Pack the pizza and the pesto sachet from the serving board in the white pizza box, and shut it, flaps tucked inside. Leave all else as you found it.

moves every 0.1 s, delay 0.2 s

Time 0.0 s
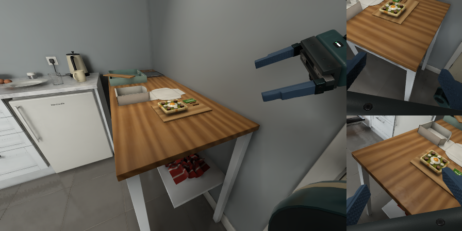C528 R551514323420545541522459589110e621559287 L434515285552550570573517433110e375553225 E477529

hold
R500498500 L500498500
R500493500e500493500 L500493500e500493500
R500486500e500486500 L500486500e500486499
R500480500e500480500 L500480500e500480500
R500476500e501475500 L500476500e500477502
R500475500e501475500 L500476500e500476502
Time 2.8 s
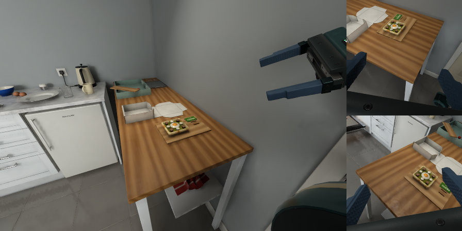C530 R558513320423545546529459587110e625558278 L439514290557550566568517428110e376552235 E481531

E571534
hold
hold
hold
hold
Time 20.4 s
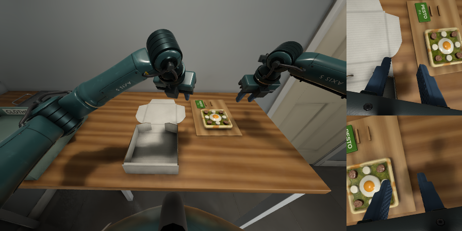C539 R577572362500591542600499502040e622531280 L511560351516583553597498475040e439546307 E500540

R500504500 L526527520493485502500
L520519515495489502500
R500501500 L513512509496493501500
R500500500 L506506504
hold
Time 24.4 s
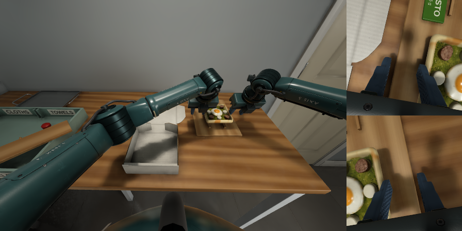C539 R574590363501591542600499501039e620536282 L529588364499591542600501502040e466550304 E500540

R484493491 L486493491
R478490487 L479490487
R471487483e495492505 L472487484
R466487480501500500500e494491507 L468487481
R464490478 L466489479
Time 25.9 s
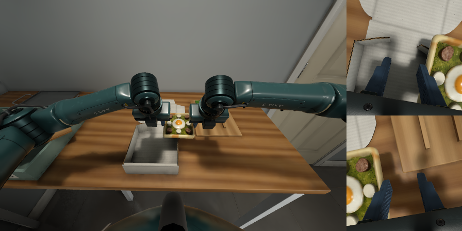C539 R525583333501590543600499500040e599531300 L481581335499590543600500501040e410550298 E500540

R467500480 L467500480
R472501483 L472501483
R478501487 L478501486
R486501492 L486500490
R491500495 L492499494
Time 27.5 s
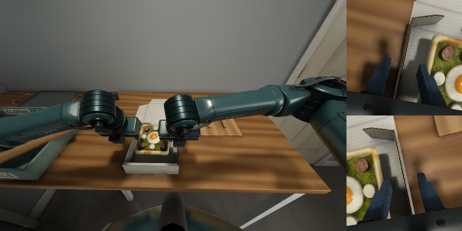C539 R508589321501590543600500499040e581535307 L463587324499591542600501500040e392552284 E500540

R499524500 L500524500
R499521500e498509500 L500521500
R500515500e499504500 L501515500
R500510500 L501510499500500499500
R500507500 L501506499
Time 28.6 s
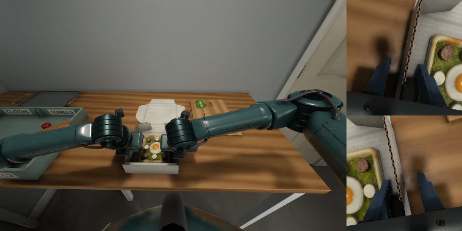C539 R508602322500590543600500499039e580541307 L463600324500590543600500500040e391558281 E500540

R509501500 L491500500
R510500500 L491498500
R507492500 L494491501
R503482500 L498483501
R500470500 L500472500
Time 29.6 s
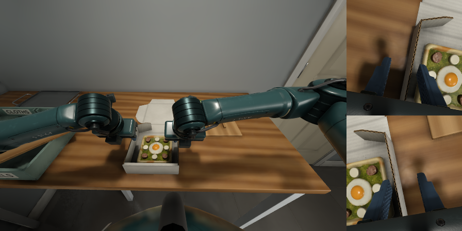C539 R512586325501590543600500499040e587532305 L459584327500591542600500500040e389549282 E500540

R520502550504499500500 L489501549499503500500
R520502550504498500500e511501495 L489501550500503500500
R520501550504499500500e509501496 L488501551501503500500
R519501550504499500500e504501498 L488501551501503500500
R519502550504498500500 L488502551500502500500
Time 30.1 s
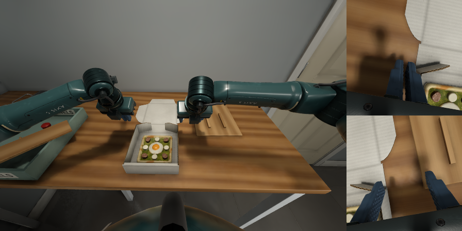C539 R522586350499588548600500502063e594533302 L453583351502591541600500495000e394548286 E500540

R519501550504498500500 L489501549500502501500
R519502550504499500500 L490500544501503501500
R518502548504499501500 L492501537
R516501544503499501500 L494501526500501500500
R513501536503499500500 L497500515500501500500
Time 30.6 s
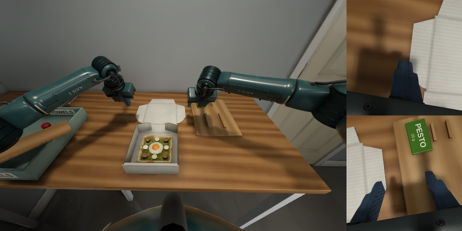C539 R533586378498584554600499505063e592535303 L446583377504591540600500490000e404547295 E500540

R509501525502499500500 L498500507
R505500515 L499500502
R502500507
R500500502501500500500
hold
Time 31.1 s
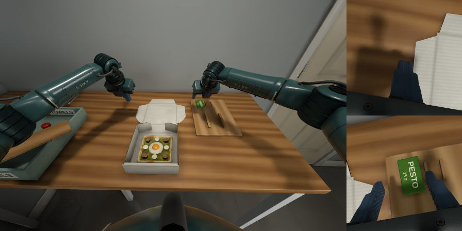C539 R539586393497582557600499506063e588537305 L445583383504592540599500489000e407546296 E500540

hold
R500504504499500500500
R501508510498500500500
R502513516497500500500
R503517521496500500500
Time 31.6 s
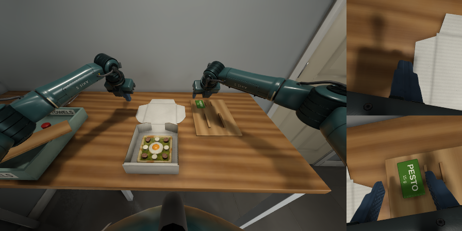C539 R539587395497582556600499506063e586538306 L445583383504591540599500489000e407546296 E500540

R503518521496500500500
R502518517497500500500
R502516509
R501513503
R501510500
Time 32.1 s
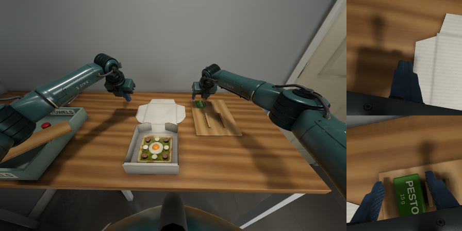C539 R540596405497586551600499506063e572543309 L445583383504591540599500489000e407546296 E500540

R500507500
hold
hold
hold
hold
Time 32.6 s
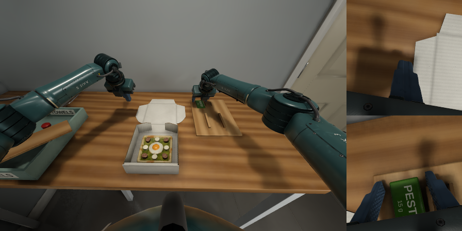C539 R540600405498585552600499506063e572544309 L445583383504591540599500489000e407546296 E500540

R499502498499500501497
hold
R500502499499500500497
hold
R499502499500500500497
hold
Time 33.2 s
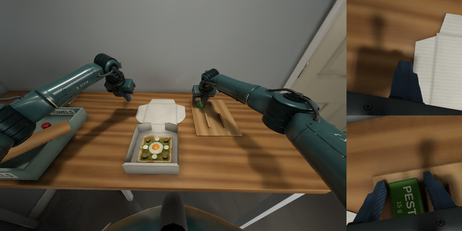C539 R540600405497586552600499506057e571544309 L445583383504591540599500489000e407546296 E500540

R500502499499500500497
hold
R500502499500500500497
hold
R500502500499500500497
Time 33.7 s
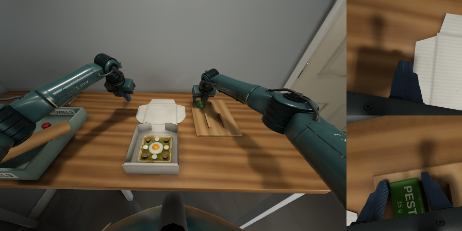C539 R540600405497586552600500507048e572544308 L445583383504591540599500489000e407546296 E500540

hold
R500502500500501500497
hold
R500500500
R500497500
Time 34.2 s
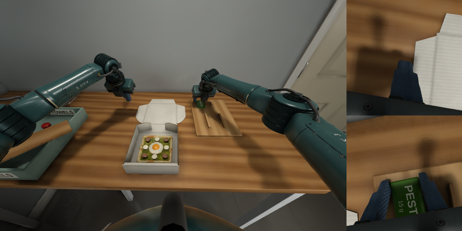C539 R540600405497585552600500506044e572544309 L445583383504591540599500489000e407546296 E500540

R500490500
R500481499
R500474499
R500470500
R500472500
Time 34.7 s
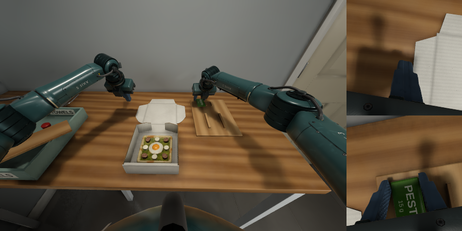C539 R540594405497586552600500506044e573541309 L445583383504591540599500489000e407546296 E500540

R500480500
R500489500
hold
hold
hold
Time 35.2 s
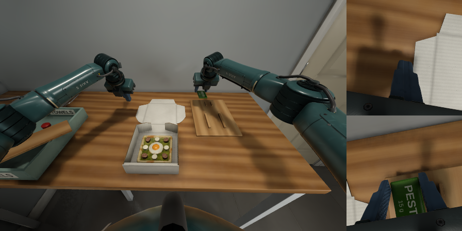C539 R540583405497586552600500506044e573536309 L445583383504591540599500489000e407546296 E500540

B501498501
R500500500 B503492503
B505485506
B506483507
B504488505
hold
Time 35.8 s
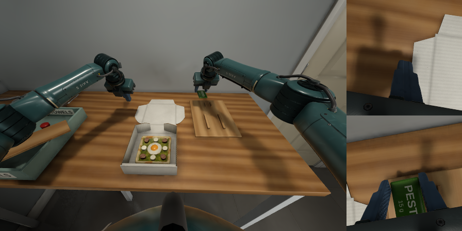C539 R540583405497586552600500506044e574536309 L445583383504591540599500489000e407546296 E500540

hold
hold
hold
hold
hold
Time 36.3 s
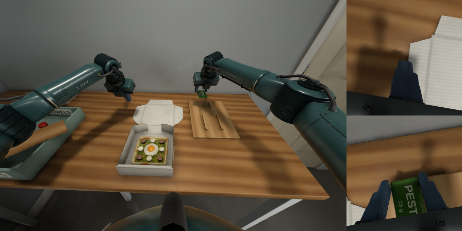C539 R540583405497586552600500506044e574536309 L445583383504591540599500489000e407546296 E500540

R496500496
R492500490
R485499481
R479499473
R472499465
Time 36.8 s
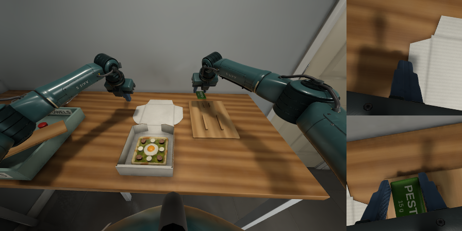C539 R536583400497586552600500506044e577536308 L445583383504591540599500489000e407546296 E500540

R469499461501500500500
R467500459
R467500459
R466499459
R466500459
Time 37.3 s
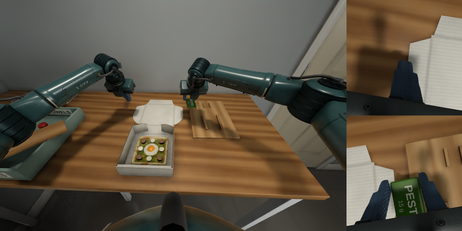C539 R520583379497585553600500506044e582534307 L445583383504591540599500489000e407546296 E500540

R466500458500499500500
R467500459
R467500459
R466500458
R466500459
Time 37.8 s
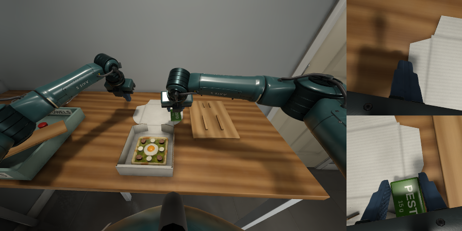C539 R501583356496585553600500507044e575533308 L445583383504591540599500489000e407546296 E500540

R467501460e473495503
R469503461e470496502
R472506465e471501501
R479514474500500500500e479509501
R486522484e485514501
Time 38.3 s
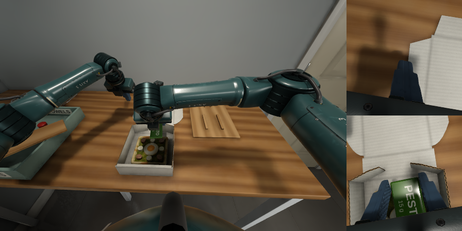C539 R484583334497585553600500507044e560531310 L445582383504591540599500489000e407545296 E500540

R492524491e492512500
R496522495
R499514499
R500508500
hold
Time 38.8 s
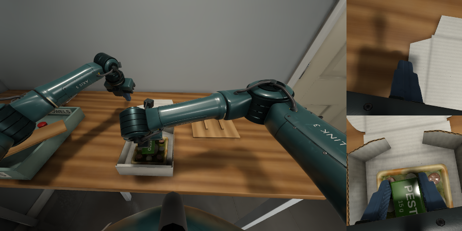C539 R480594329497585553600500507044e555537309 L445582383504591540599500489000e407546296 E500540

hold
R500500500
hold
R500500500500500500512
hold
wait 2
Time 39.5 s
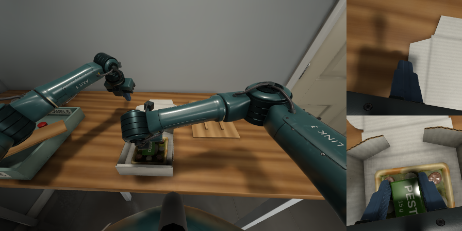C539 R480595329497585553600500507050e555538309 L445582383504591540599500489000e407546296 E500540

R500499500
R500492500
R500484500
R502475502
R506471507500499500460
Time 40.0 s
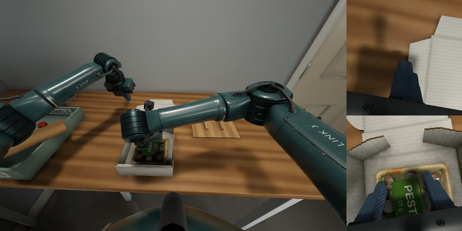C539 R480593329497585553600500507056e555536309 L445582383504591540599500489000e407546296 E500540

R514479518499500500460
R521491529497500500460
R526498536497500500460
R529501539497500500500
R530502540497500500500
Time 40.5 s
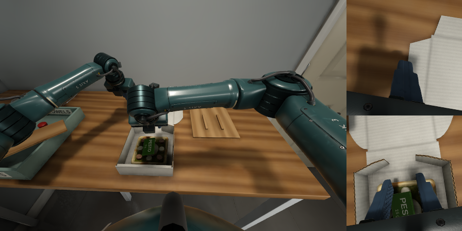C539 R487583338496586550600500507027e565532310 L445582383504591540599500489000e407546296 E500540

R530502541497500500500 L500501500
R530502541497500500500 L500502500
R529502540497500499500 L500503500
R529502539497500499500 L500503500
R528502538497500500500 L500504500
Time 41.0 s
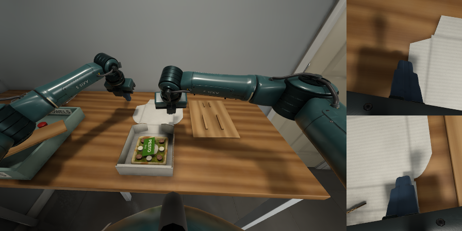C539 R503584361497589545600500507000e574534308 L445583383504591540599500489000e407546296 E500540

R526502535498500500500 L500504500
R522501529498500500500 L500503500
R515501520
R508500512 L500501500
R503500505
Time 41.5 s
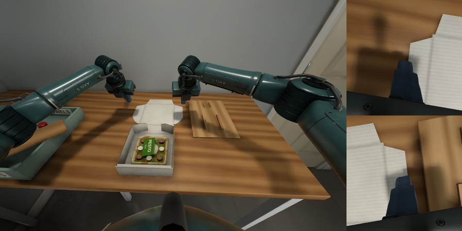C539 R517585379497591541600500507000e575535308 L445584383504591540599500489000e407547296 E500540

R501500501
R500500500500500500500
hold
R500501499499500500500 L500500500
R500505497497500500500 L499503499497500500500
R500509495493499499500 L499508497493501501500
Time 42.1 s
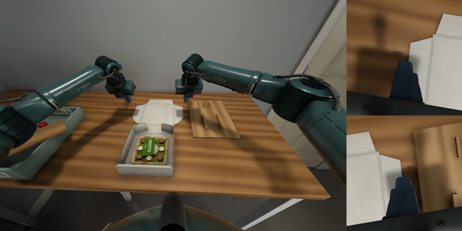C539 R518585382497591541600500507000e574535309 L445585383504591540599500489000e407547296 E500540

R501515493489498499500 L499514494489501502500
R502520490485498499500 L498518491485502503500
R502522489483498498500 L497519490484502503500
R502521488483498498500 L498518491484502502500
R501520489485498499500 L498517492485502502500
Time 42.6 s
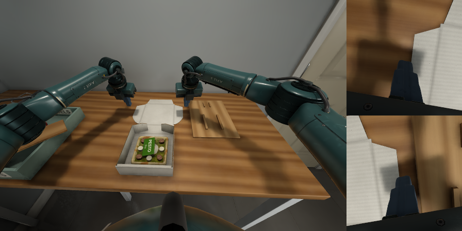C539 R519592378498598522600500509000e567538309 L444591380502598522599501487000e414546300 E500540

R501518491487498499500 L499516493487502502500
R501516494492499499500 L499515495493501502500
R500513498 L500513498497500501500
R500509500 L500509499
R500506500 L501506500
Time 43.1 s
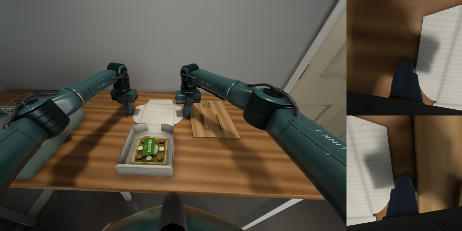C539 R520602373500600500599500512000e558542309 L444600376500600500599500484000e424547304 E500540

R500506500
hold
hold
R497504500 L504504500
R493502500 L508502500
R491502500 L510501500
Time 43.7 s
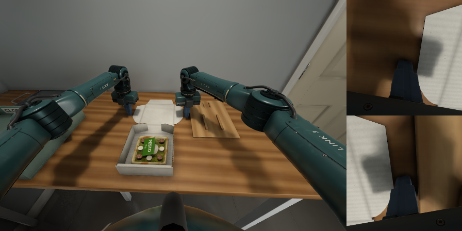C539 R520603374501600500599499512000e557543310 L444601377500600500599500484000e424547304 E500540

R491501501501500501500 L508501500501500499500
R493499501507500500500 L504499500507500499500
R495496502515500500500 L504497500514501499500
R495494501518499501500 L504495500518501499500
R496493500519499501500 L505494499519500498500
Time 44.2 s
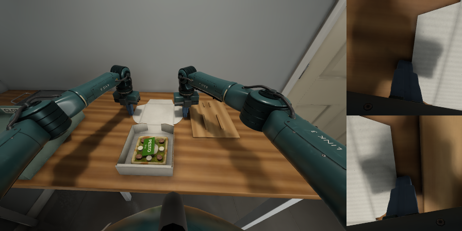C539 R518603374502600507599497511000e563542309 L446601376499600507599502485000e418549301 E500540

R495493500519500500500 L505494499519500498500
R495492500519502500500 L505494500518499499500
R495492499515505501500 L505493499514496499500
R494491499510507501500 L506492499510493499500
R494492499503506500500 L507492499503493500500
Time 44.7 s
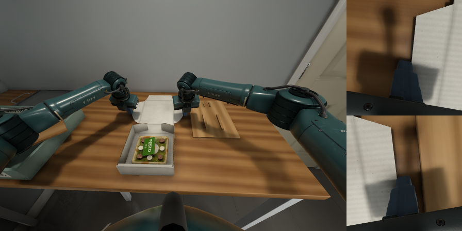C539 R518600374504592539599492507000e575540308 L446598376497592539599508489000e404552293 E500540

R492492499497504500500 L508493499497496500500
R490494499496502500500 L510494499496499500500
R487495499497500502500 L513495499497500499500
R484495498499498505500 L516496499499501495500
R481494498500498509500e500498500 L520495499499502491500
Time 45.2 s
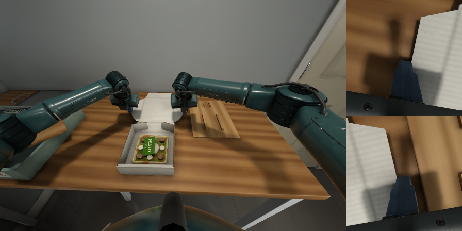C539 R517597374512591539599489497000e571539309 L446595376490591540599511500000e406550295 E500540

R478494498499498513500e502499500 L522494498498503487500
R479494499497498516500 L522494498496503484500
R482497499494498518500 L518498498493502483500
R481500499492498518500 L518501498491503483500
R480503499491497518500 L521504498490503483500
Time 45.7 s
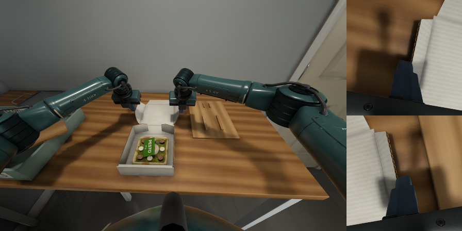C539 R512595374495593535600506498000e573540309 L452593376507593535600493500000e407551296 E500540

R479504499491497518500 L521504499490503483500
R477505499493497517500 L522505499491503484500
R475507500494497515500 L523507499492503486500
R477509500494498512500 L522509499494503489500
R479510500496498509500 L521511499496502491500
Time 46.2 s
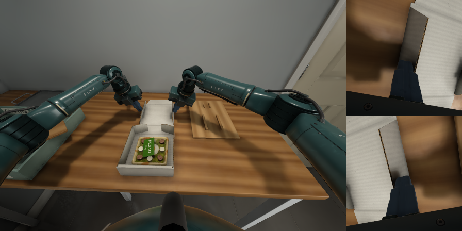C539 R502596373465592520593536499000e571547308 L462594375535592519593464499000e412554298 E500540

R483511499498498505500 L517512499
R488512499 L512512499499501498500
R491509499 L509509499
R494506499500500501500 L506507500
hold
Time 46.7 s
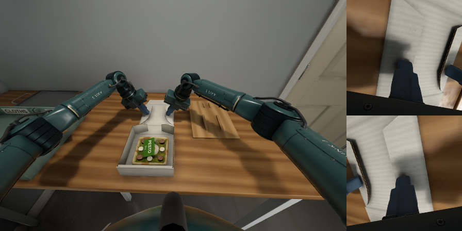C539 R495601374456589515590544499000e566551308 L469599375545589513589455498000e417557299 E500540

R495504499
hold
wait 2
R494504499e500492501
Re500484503
Re498485503
